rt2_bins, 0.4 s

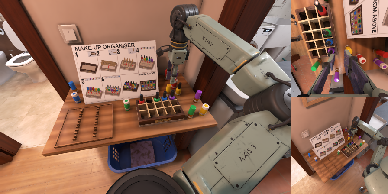R 704 -120 154, 0 1 -100, 100 3 0, 26. Base. Camera 238 1 476, 72 1 -70, 1 -100 0

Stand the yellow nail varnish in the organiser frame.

0 163 84 106 128 128 128 201 128 128 128
